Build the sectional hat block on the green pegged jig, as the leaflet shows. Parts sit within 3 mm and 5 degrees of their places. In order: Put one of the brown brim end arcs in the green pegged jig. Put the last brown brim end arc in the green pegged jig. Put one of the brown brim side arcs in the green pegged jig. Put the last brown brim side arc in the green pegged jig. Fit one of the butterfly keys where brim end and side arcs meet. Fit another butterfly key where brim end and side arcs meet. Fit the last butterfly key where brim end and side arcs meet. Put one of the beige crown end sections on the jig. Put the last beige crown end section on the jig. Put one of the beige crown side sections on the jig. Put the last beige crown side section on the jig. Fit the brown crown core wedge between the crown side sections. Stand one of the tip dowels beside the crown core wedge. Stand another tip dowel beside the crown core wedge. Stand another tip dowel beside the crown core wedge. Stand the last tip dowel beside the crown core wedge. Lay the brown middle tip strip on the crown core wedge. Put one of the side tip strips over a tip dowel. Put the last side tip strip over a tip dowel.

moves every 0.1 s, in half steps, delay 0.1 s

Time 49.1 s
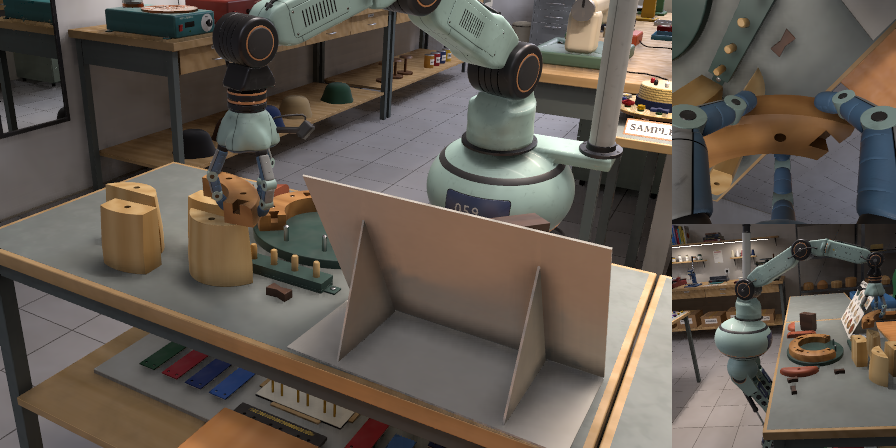C523 R468603517499600501453500412060t500463647i532521646m465518649e532521571

R525498531502538500500
R523500531500538500500
R523502533500538500500
R522500535502538500500
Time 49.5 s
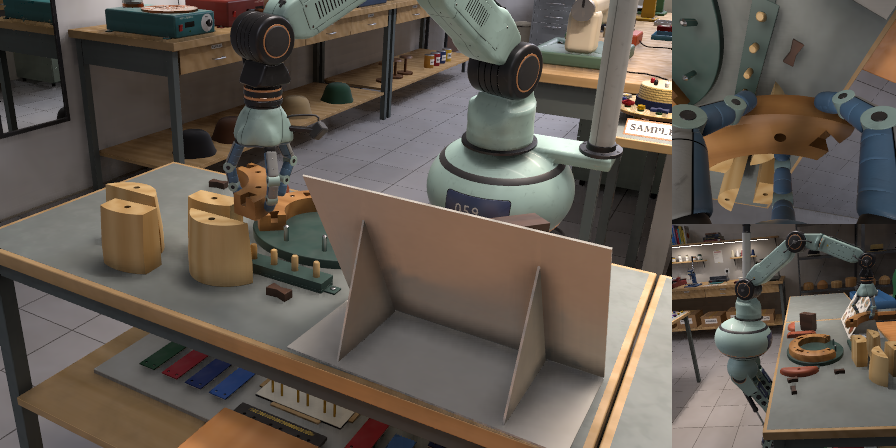C523 R473604524499600501429500429060t500463647i532521646m465518649e537512576

R522500535502538500500
R520500536502540500500
R518502538502540498500
R518504538502538498500
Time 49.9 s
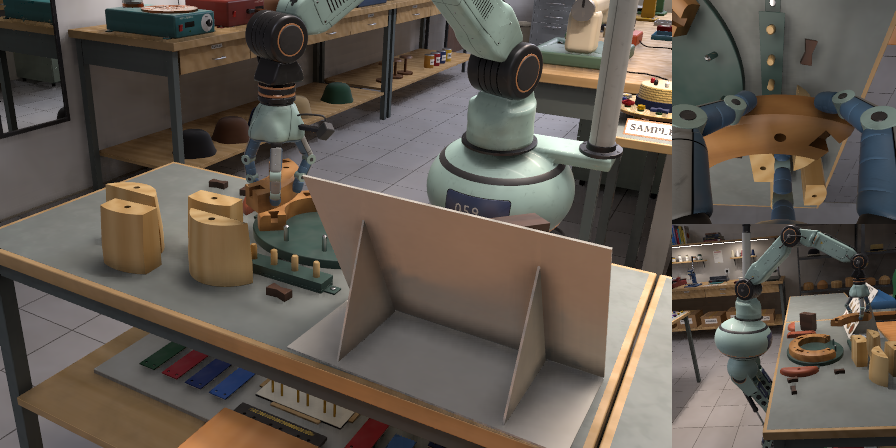C523 R478604532499600502412500453060t500463647i532521646m465518649e540506580

R514504538502538500500
R512504538502538500500
R508506537502538500500
R504506537502538500500
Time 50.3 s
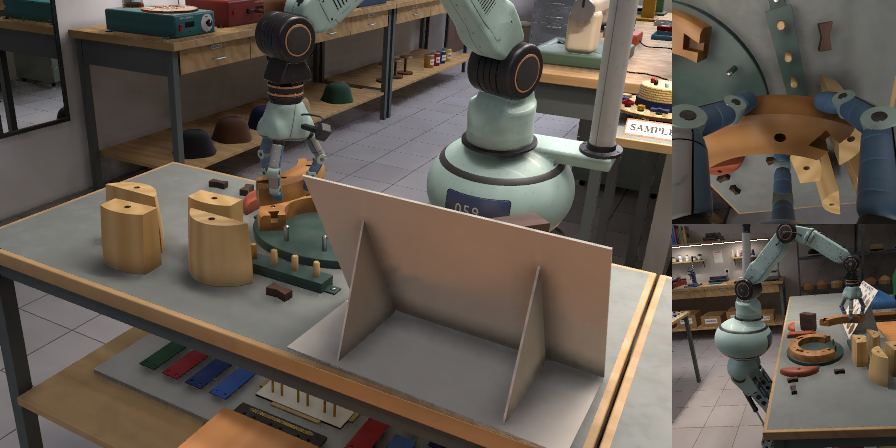C523 R481606540500600502402500481060t500463647i532521646m465518649e542502584

R502508538502538500500
R500508538502538498500
R496508538500538498500
R496510538502538498500
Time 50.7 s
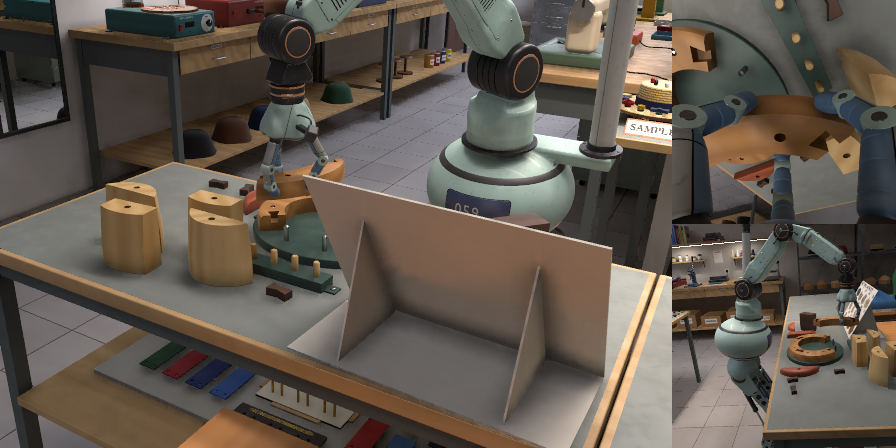C523 R481608548501600502400501510060t500463647i532521646m465518649e542500587

R494512540502540500500
R494514540502538500500
R492512535502538498500
R493512531502540498500
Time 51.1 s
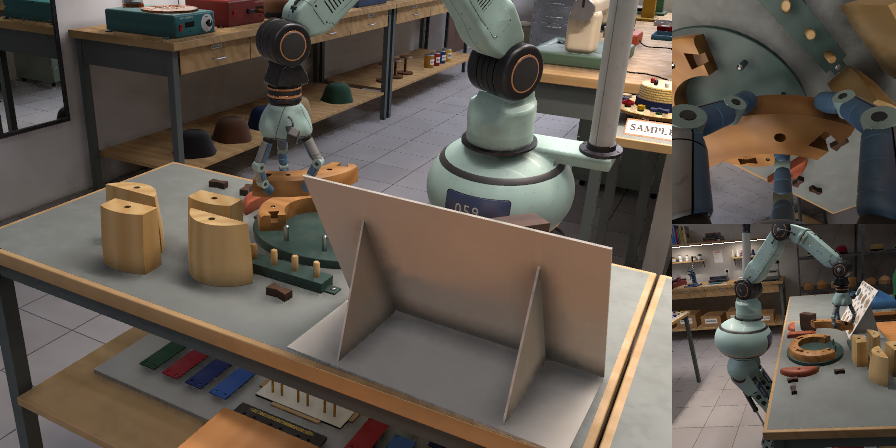C523 R479611557502600503408501539060t500463647i532521646m465518649e540499590

R493512525500538500500
R494512521500538500500
R494510515500538500500
R497510514502538498500
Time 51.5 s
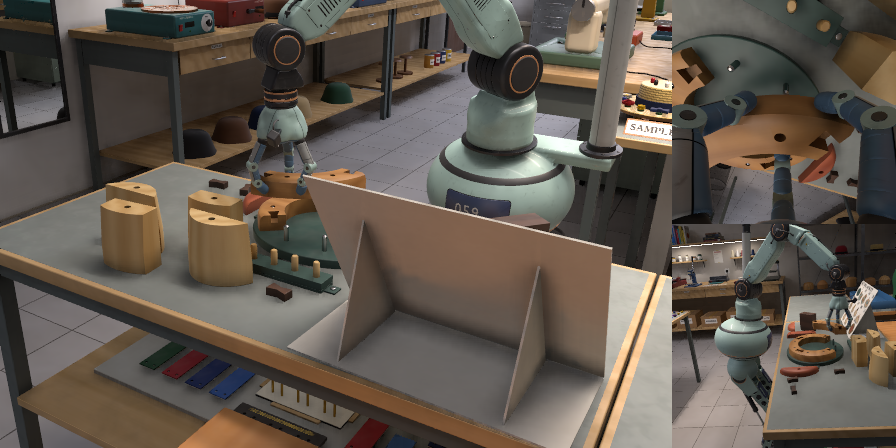C523 R478613561503600502423501564060t500463647i532521646m465518649e538500591

R497512512502538498500
R497516510500538500500
R499524508500538500500
R497532506500538498500
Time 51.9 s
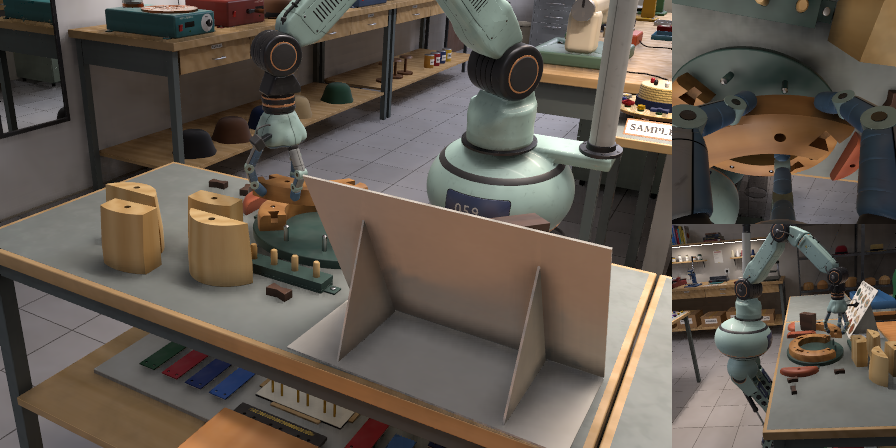C523 R478617564504600501445501583060t500463647i532521646m465518649e536501592

R498538504500540498500
R498538504500538500500
R500530504500532500500
R500518502500524500500
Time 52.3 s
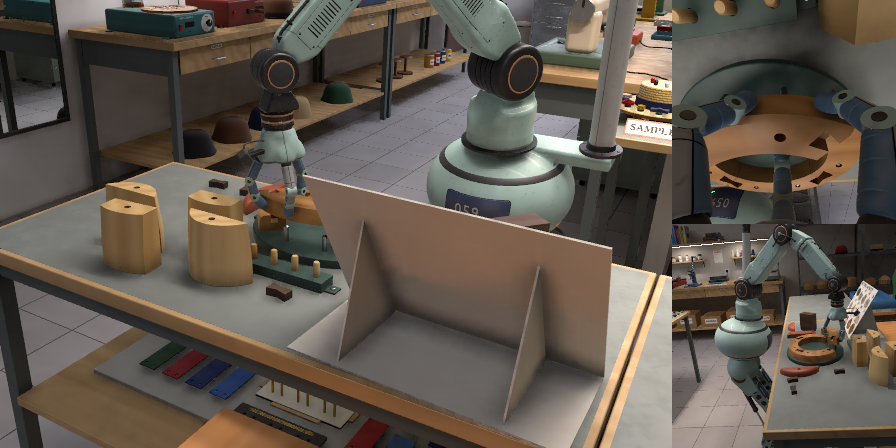C523 R477625564504600500470501595060t500463647i532521646m465518649e533505591

R502508500500512500500
R502502500500504500500
R500498500
hold
hold
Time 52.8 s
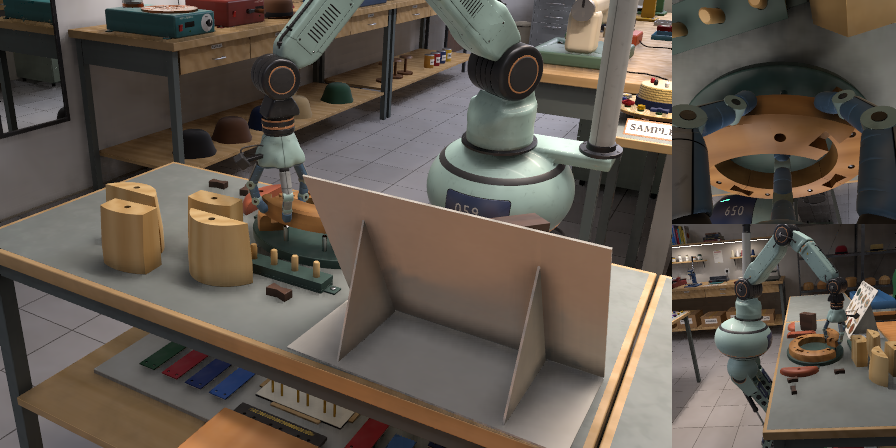C523 R477626565504600500475501597060t500463647i532521646m465518649e532505590

R498500498498502498500
R496502498
R496504498500502498500
R496506498500502500500
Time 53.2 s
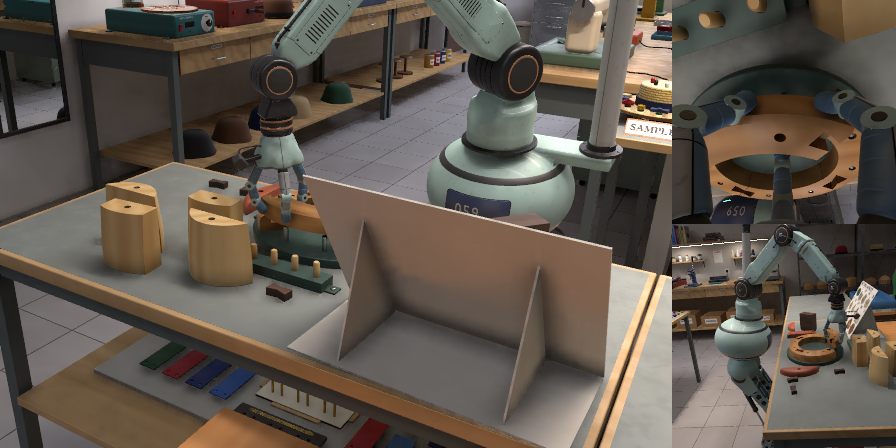C523 R477627564505600499477502597060t500463647i532521646m465518649e532506590

R498508498
R500510498
R500508500
R500506500
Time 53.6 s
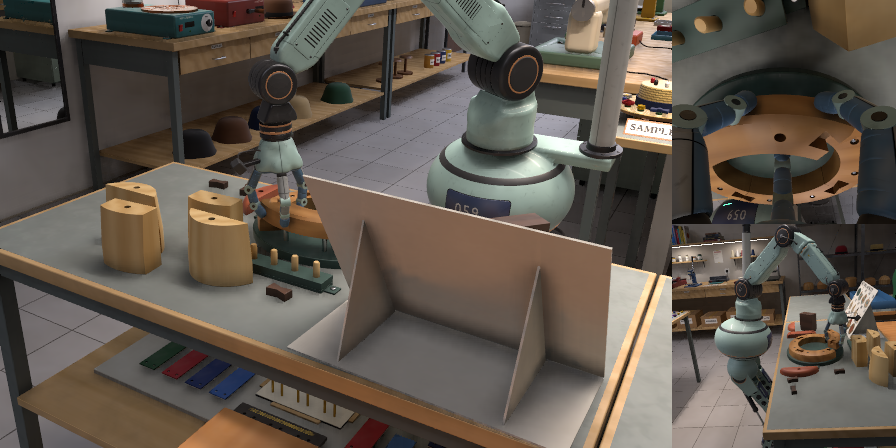C523 R476629564504600499477502597060t500463647i532521646m465518649e531507590

R500506500
R500506500
R500506500
R500506500
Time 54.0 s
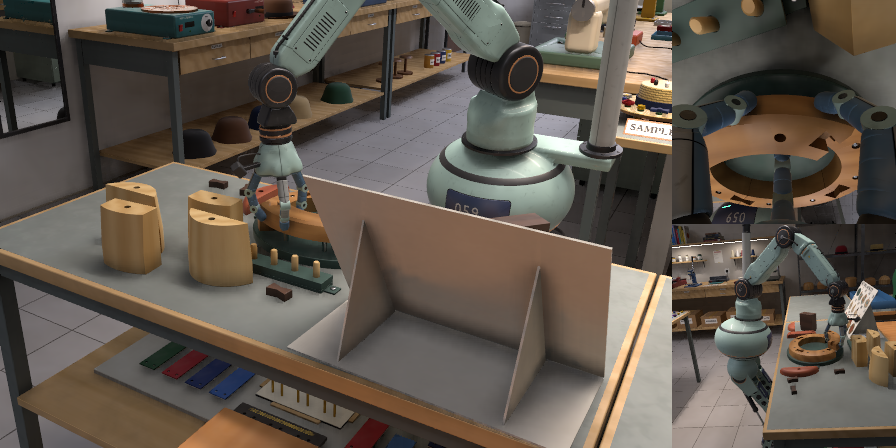C523 R476631564505600499477502597060t500464647i532521646m465518649e530508589

R500510500
R500510500
R500510500
R500508500
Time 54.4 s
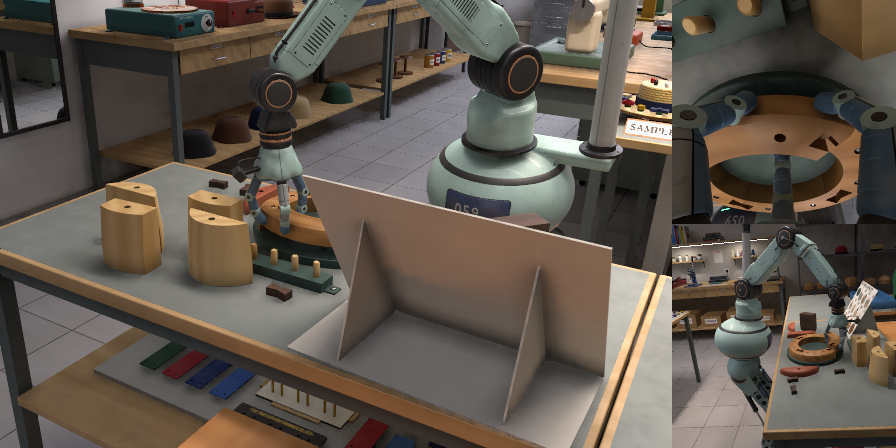C523 R476633564505600499477502597060t500464647i532521646m465518649e529509589

R500508500
R500510500
R500510500
R500510500
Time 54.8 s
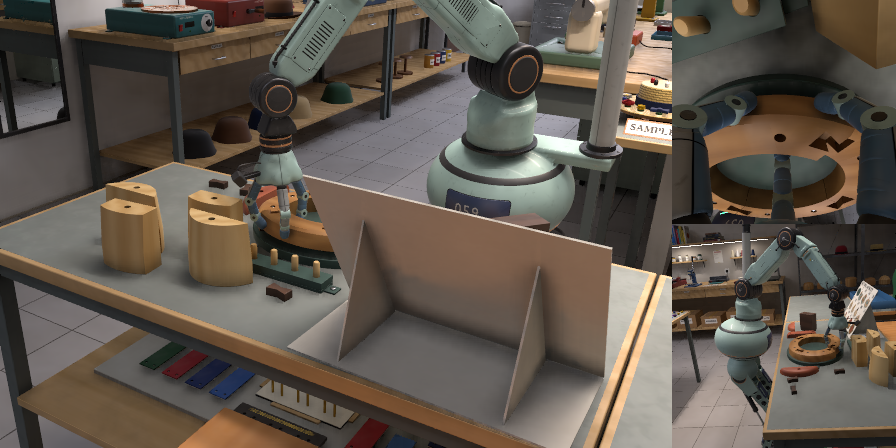C523 R476635564505600499477502597060t500464647i532521646m465518649e529510589

R500510500
R500508500
R500508500
R500508500
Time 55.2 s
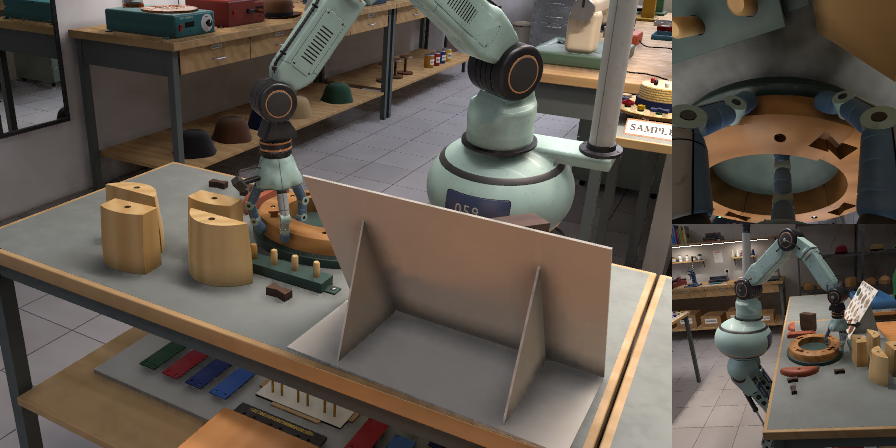C523 R476637564504600499477502597060t500464647i532521646m465518649e527512588

R500506500
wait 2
Rt500498500i501499500m510496498
Rt500501500i499500500m500500501
Rt500498500i502501500m498501500
R500498500t500497500i503503500m496502500
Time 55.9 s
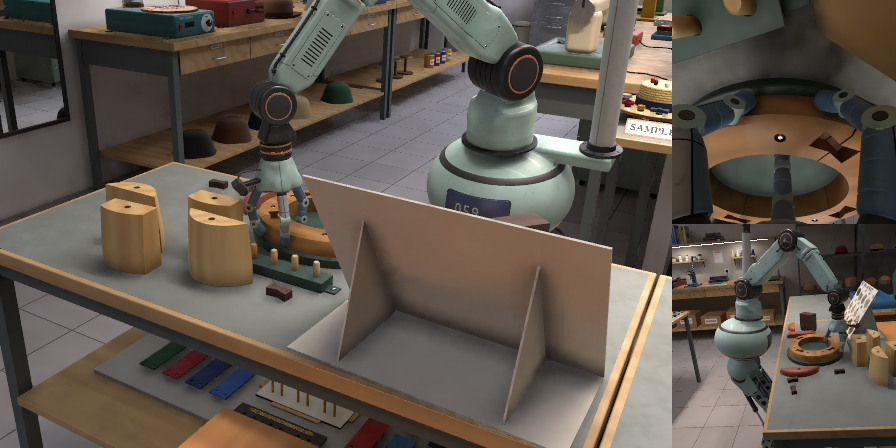C523 R476638564505600499477502597063t500462647i534521646m463519650e527512588

R502484500t500490500i509506500m489507498
R500466500t500489500i509505500m492506497
R500452500t500494500i505501500m497504497
R500446500t500499500i500498500m502500498
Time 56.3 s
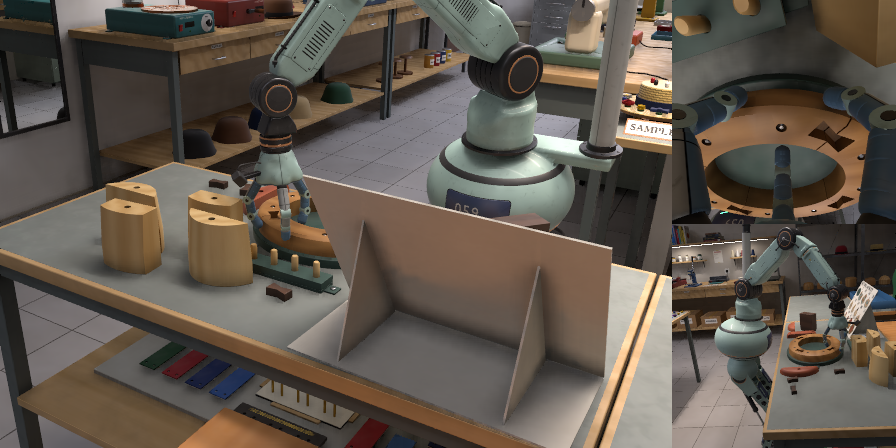C523 R476632564505600499477502597082t500452647i542526646m456524647e530508589

R500464502m503499499
hold
Rm502500500
hold
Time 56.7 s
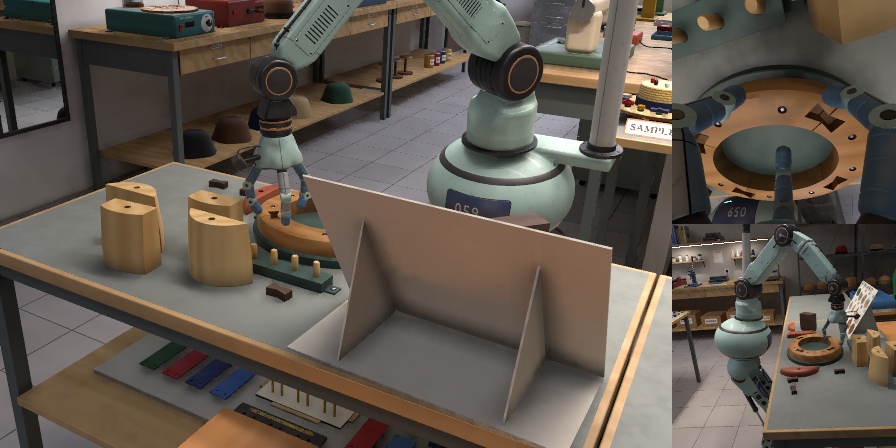C523 R476627564505600499477502597078t500453647i540524646m459524646e532506590

R498498500t500506500i495497500m505497500
R489488509500496500500t500512500i490494500m510494500
R473480523500492500500t500512500i490494500m510494500
R443484546500482502500t500512500i490494500m510494500
R414496567500470504500t500513500i490494500m510494500
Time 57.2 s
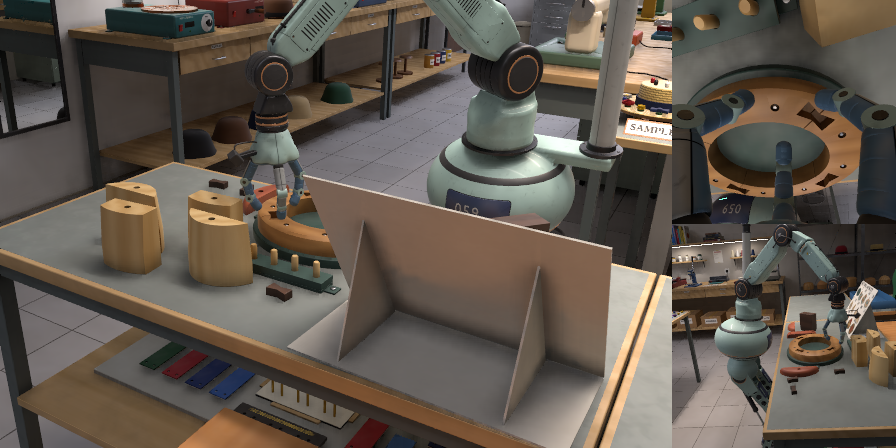C523 R472624568504600499473502596057t500464647i532518647m468518647e529507593

R401508582500464504500t500506500i491494500m510495500
R394520585500464504500t500506500i496497500m505498500
R401530580499466506500t500501500i499499500
R410540573501470506500t500509497i492496497m508495497
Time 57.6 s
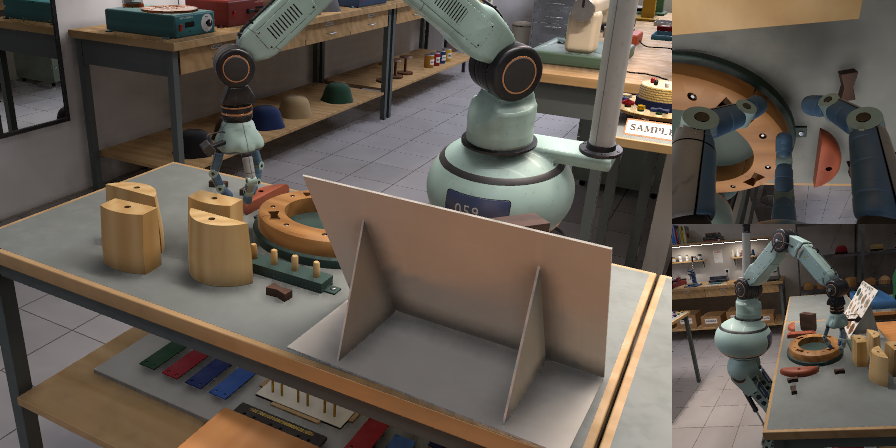C523 R450627585502600500449502586036t500474647i523513647m477514647e517517602

R438540550502480504500t500501500i499500500m501499500
R467536527500488502500t500507498i491495497m508495497
R487522511t500497501i502501501m498501501
Ri502501501
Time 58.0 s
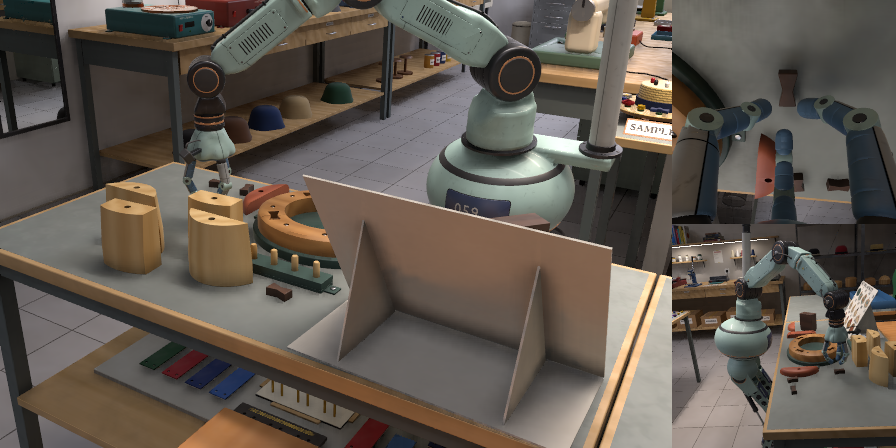C523 R439634595501600500437501578024t500480646i518510645m482510645e510526605

hold
hold
R502510498
R502522498500502500500
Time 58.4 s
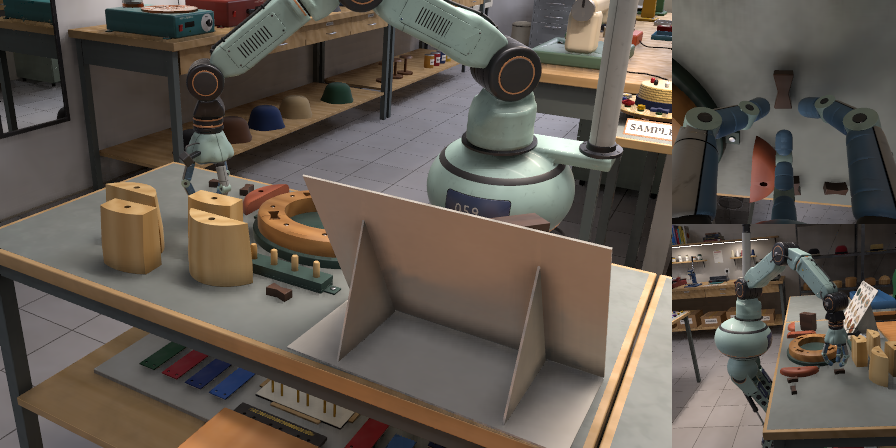C523 R439635595500600500437500578031t500476646i521512646m479512646e510526605

R502532500
R500536500
R500532500
R500520500
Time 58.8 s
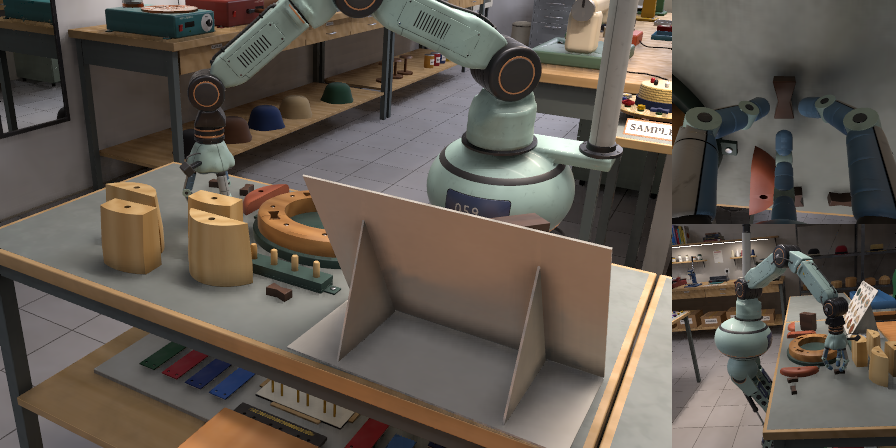C523 R439642595500600500438500579032t500476646i521512646m479512646e509530605

hold
hold
R500500500
hold
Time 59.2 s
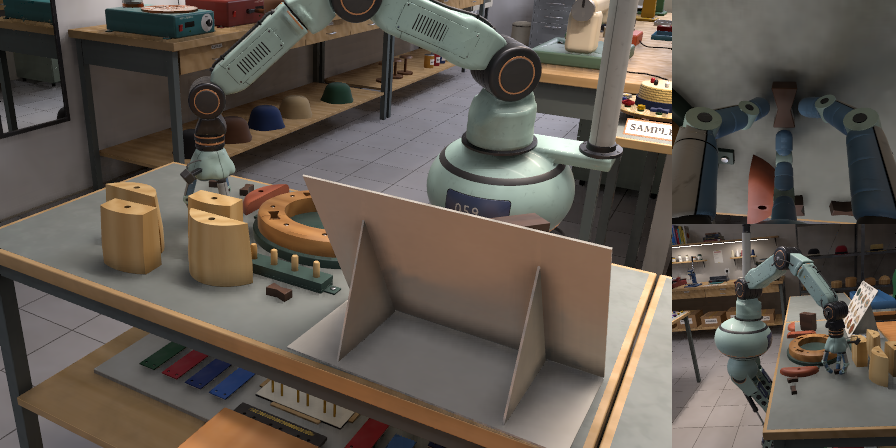C523 R439644595500600500438500578032t500476646i521512646m479512646e508531605

Rt500504500i496498500m503498500
hold
Rt500505500i496498500m504498500
Rt500504500i496498500m504498500
Rt500504500i496498500m504498500
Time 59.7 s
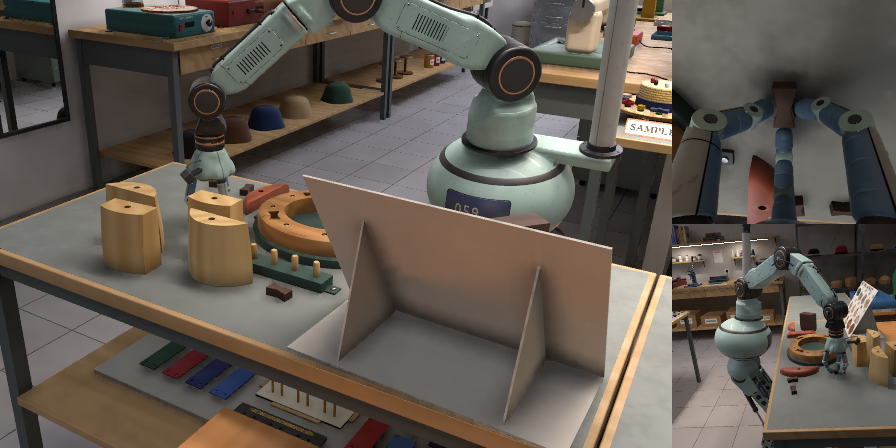C523 R439644595500600500438500578022t500481646i517510646m483510646e508531605

Rt500504500i496497500m504498500
Rt500504500i496497500m504498500
Rt500505500i498499500m504498500
Rt500503498i495497497m504497497
Rt500509495i487493492m512493493
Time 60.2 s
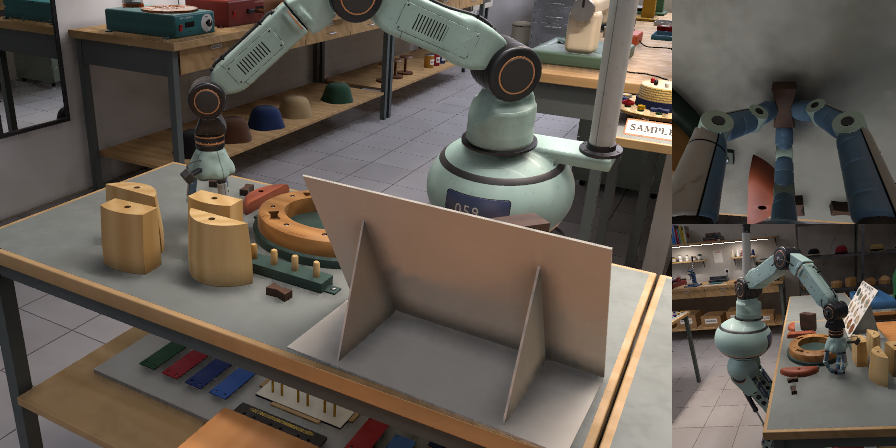C523 R439644595500600500438500578015t500485647i514508647m486508647e508531605

Rt500514491i481488487m518489487
Rt500515492i481488488m519489488
R500498500m518490489
R500488500
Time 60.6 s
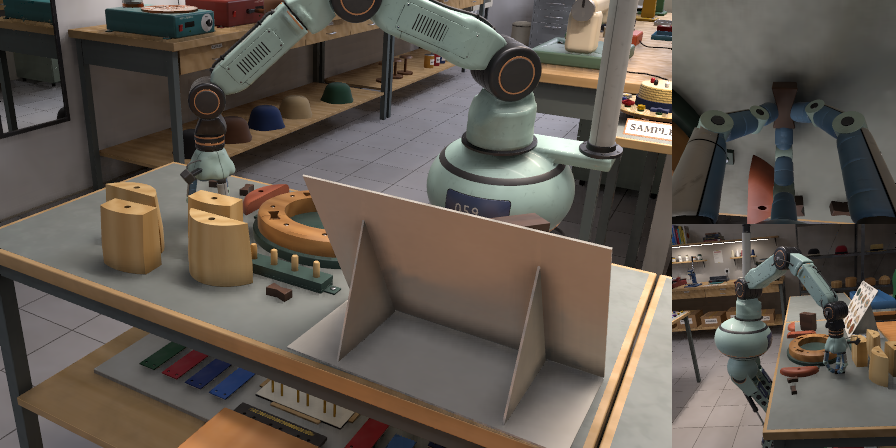C523 R439644595500600500438500579012t500486646i512508646m488507645e508531605

R502474498
R513456493500496500500
R526442487500488500500
R549440477500476500500
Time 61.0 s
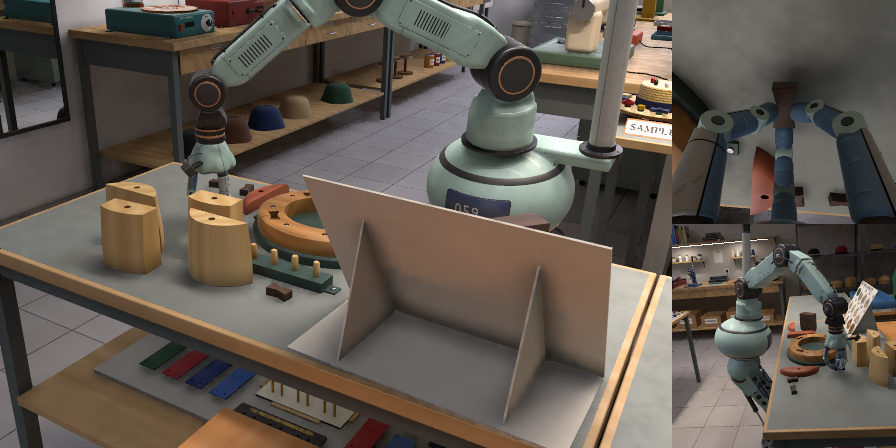C523 R441637594500600500436500577012t500486646i512508646m488507645e512523604

R570450467500466500500
R579464462500464500500
R581474460500462498500
R581488462500462498500
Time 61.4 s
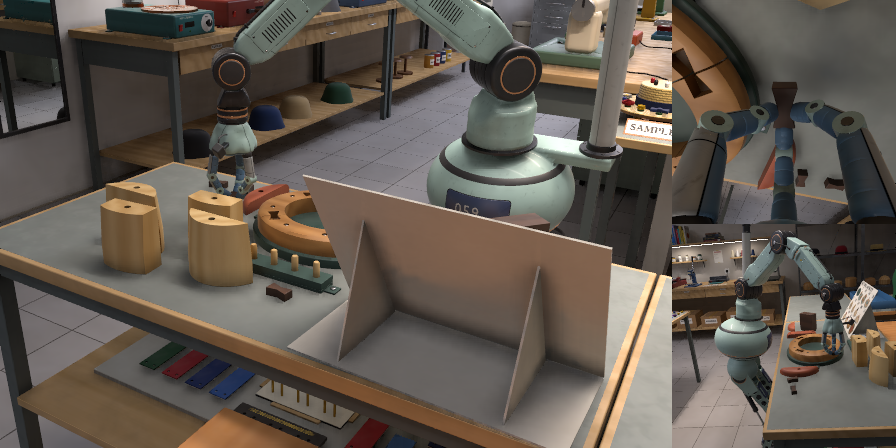C523 R454627588499600500422499562012t500486646i512508646m488507645e521512601

R576498464500462498500
R559508472500470498500
R538514482500482498500
R519512492
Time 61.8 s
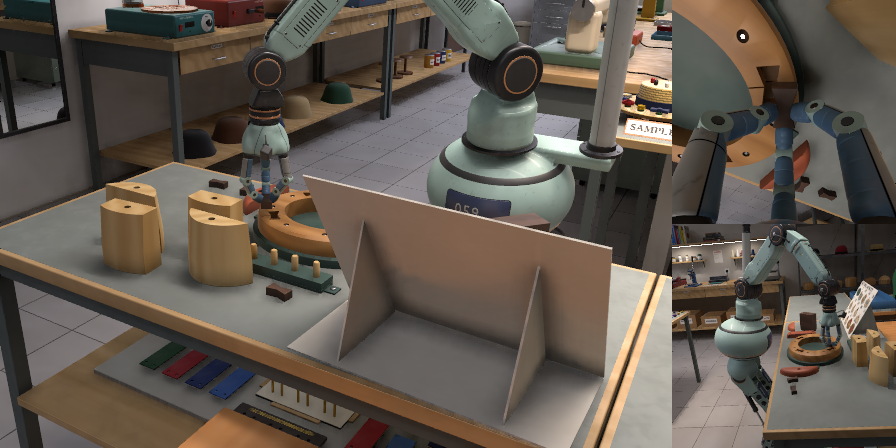C523 R470627580500600500407500538012t500486646i512508646m488507645e530504597

hold
R500500500
hold
hold
R500504500498498500500
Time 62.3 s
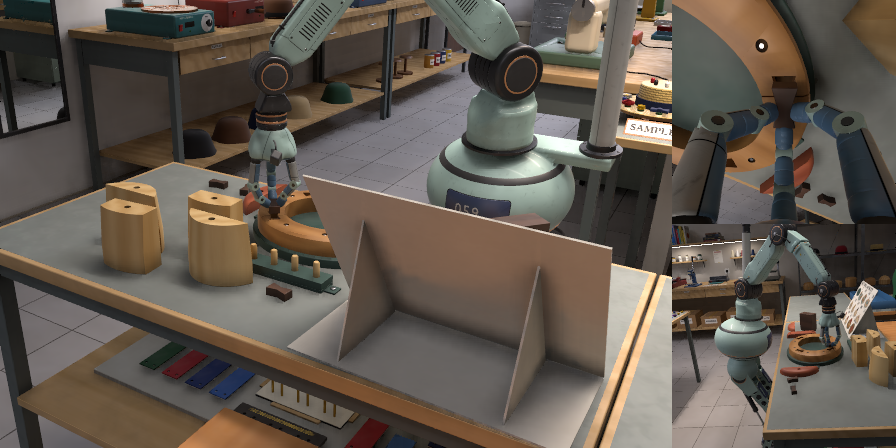C523 R472628579500600500407500536012t500486646i512508646m488507645e530504597

R502508500
R502510502
R500510500
R500510500
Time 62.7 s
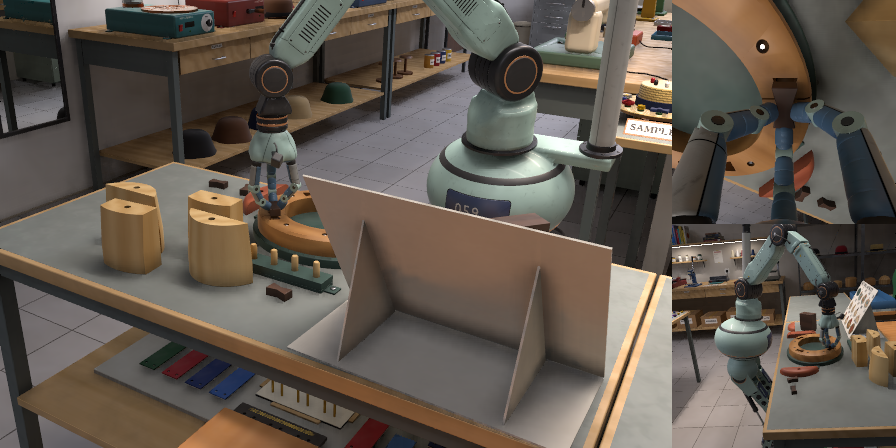C523 R472630579500600499406501535012t500486646i512508646m488507645e529505597

R500508500
R500506500
R500506500
R500506500
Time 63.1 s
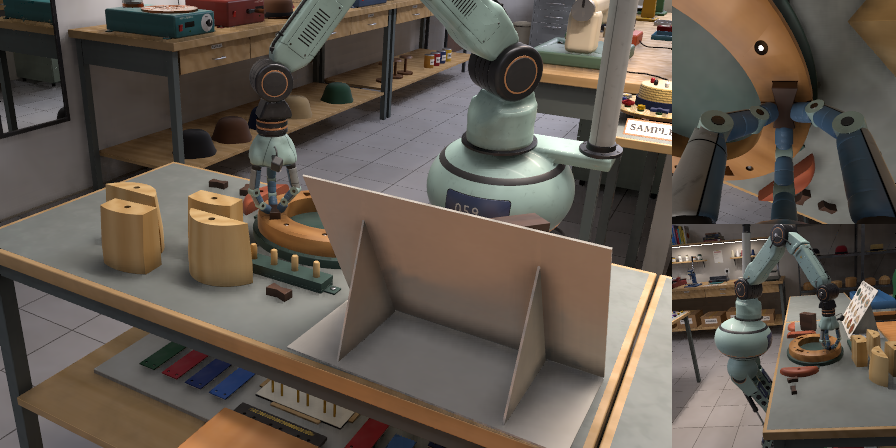C523 R472631579500600499406501535012t500486646i512508646m488507645e528506596

R500506500
R500504500
hold
R500500500i483487488m517491490
hold
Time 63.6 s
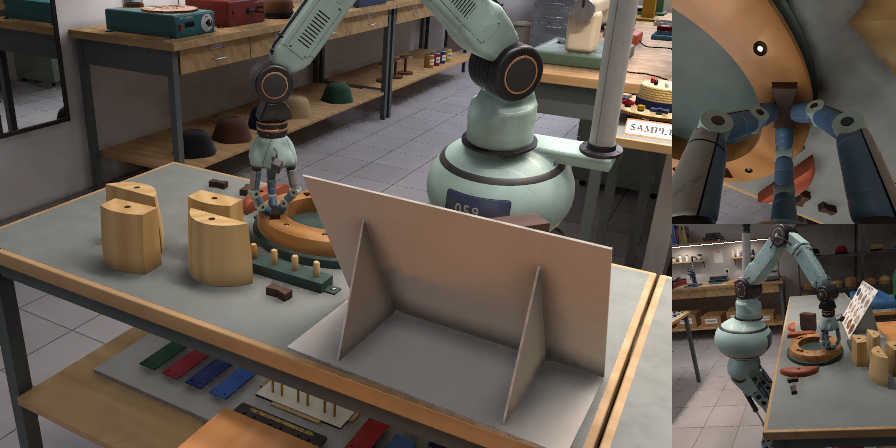C523 R472632579500600499406501535012t500486646i512507646m488507645e528506596

hold
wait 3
Rt500508497i491493495m509495496
Rt500501500i499500500m501500500
Rt500498500i502501500m498501500
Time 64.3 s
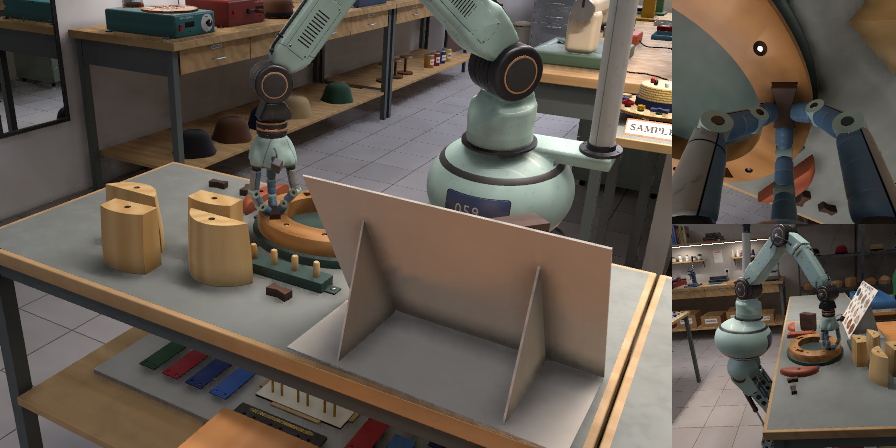C523 R472632579500600499406501535013t500486646i513507646m487508646e528506596

Rt500496500i503502500m497502500
Rt500494500i505503500m495503500
Rt500493500i506503500m494503500
Rt500493500i506503500m496502500
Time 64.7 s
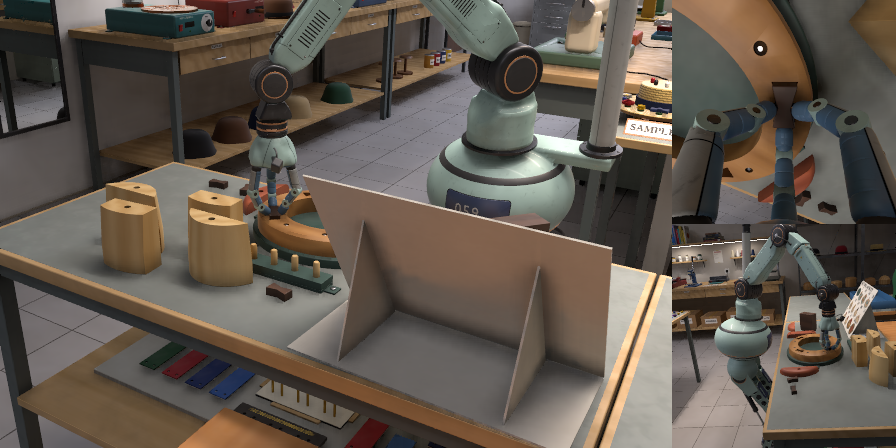C523 R472632579500600499406501535020t500482646i515509646m485509646e528506596

Rt500495500i505503501m498501501
R500500500t500499500i504502501
Rt500505499i496497499m504498499
R500494500t500511496i487492494m511493494
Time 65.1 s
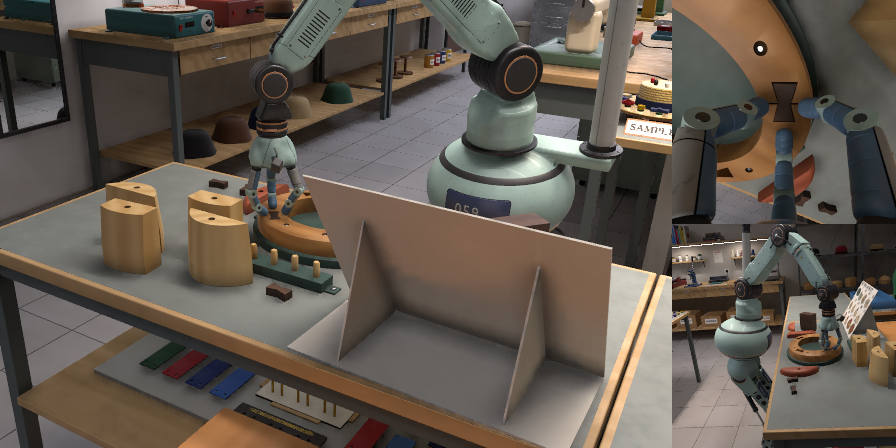C523 R472632579500600499406501535031t500476646i521512646m481511646e528506596

R500484500t500516493i479488489m518489489
R500472500t500497502i503502502m495502502
R500464500
R500470500
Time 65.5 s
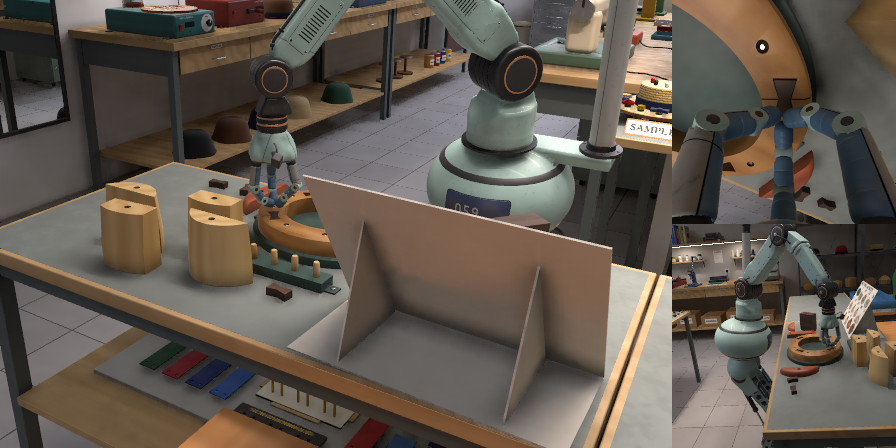C523 R472627579500600499406500535011t500484644i511506643m489506642e531503597

R500484500
Rm498502501
hold
hold
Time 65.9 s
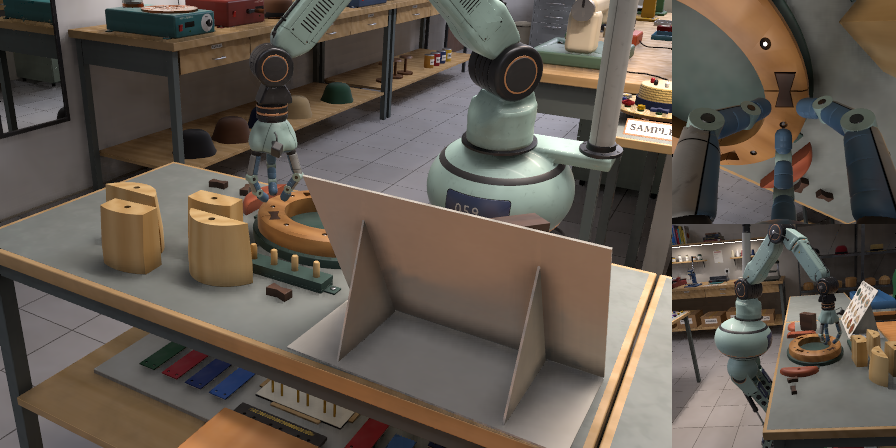C523 R472624579500600499406501535029t500478647i519511647m480511647e532502598

R490500519500492500500t500498500i502501500m499501500
R475502542500484500500
R456502574500472500500
R441502600500460502500
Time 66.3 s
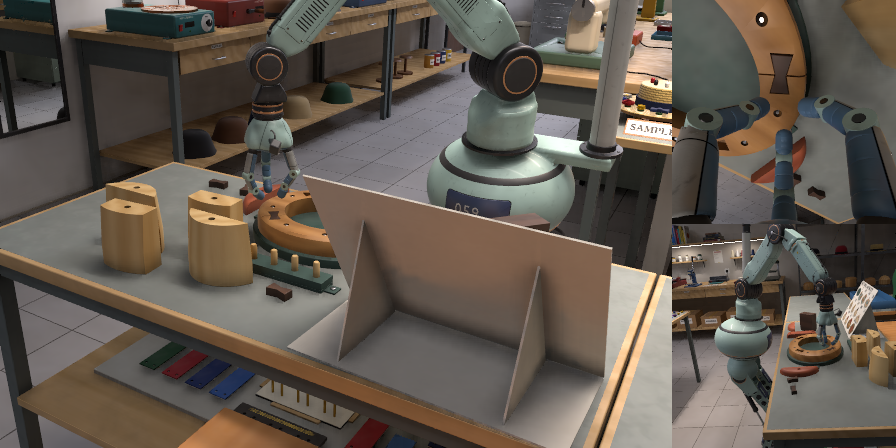C523 R467625588501600499403501524032t500476647i521512647m480512647e529504602

R431504615500454502500
R429506621500450500500
R428508623500450500500
R428510623502450502500
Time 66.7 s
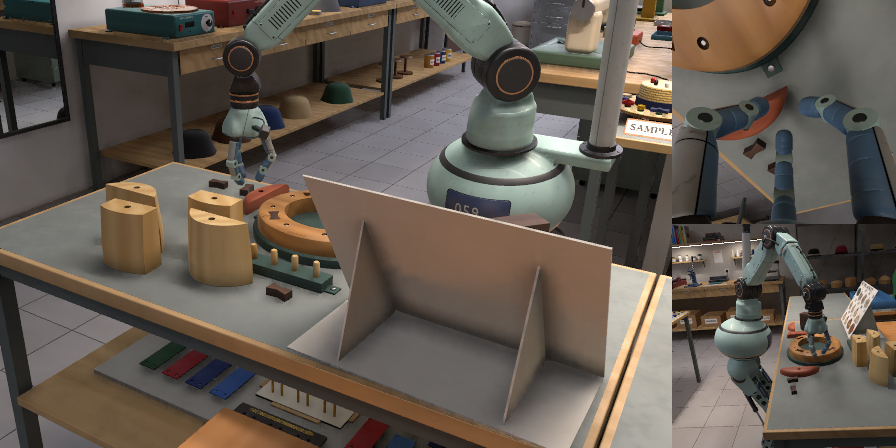C523 R454625610501600499400501492032t500476647i521512647m479512647e522508611

R428512623502450502500
R431516621502450502500
R433524617502452502500
R438528604500458502500
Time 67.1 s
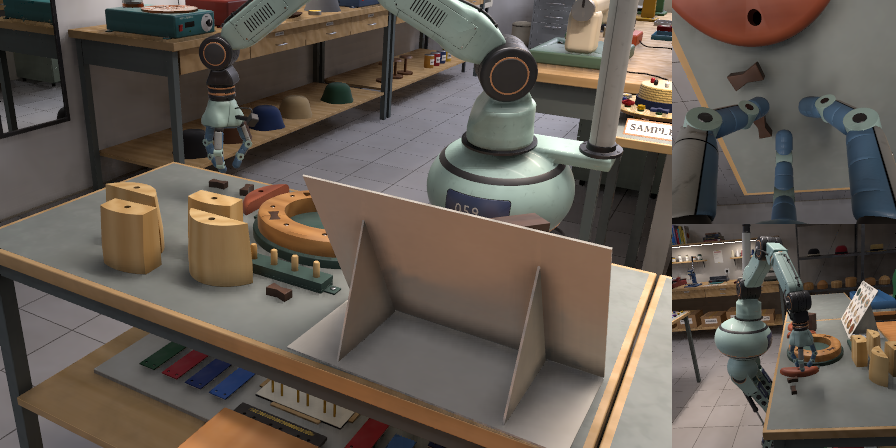C523 R437629640501600499412500453032t500476647i521512647m479512647e510522628

R456532576500470502500
R475532542502482502500
R490518515
R498504504
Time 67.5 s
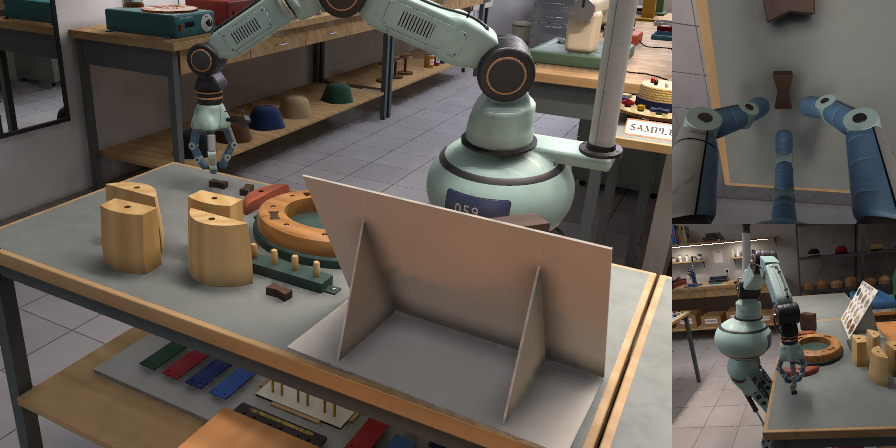C523 R430635651500600499420500439032t500476647i521512647m479512647e505532635

R500500500
hold
R500502498
R500510498
R500520498
